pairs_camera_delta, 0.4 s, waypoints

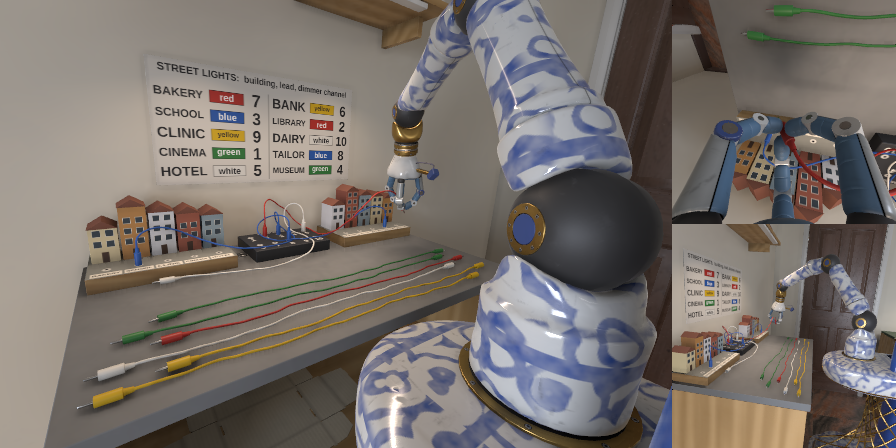R 184 -48 856, 4 89 46, -99 10 -9, 8, tips 0 -11 141, 11 4 133, -12 4 133. Base. Camera 279, 4 -97 -25

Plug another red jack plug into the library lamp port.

position x=-53 y=-23 z=+26 rotation rx=+1.1 ry=+22.6 rz=+21.4 grip=-8 thumb thumb_x=+0 thumb_y=+5 thumb_z=-3 index index_x=-16 index_y=-7 index_z=-14 middle middle_x=+16 middle_y=-5 middle_z=-12 | base forward=+0 left=+0 turn_left=+0.0
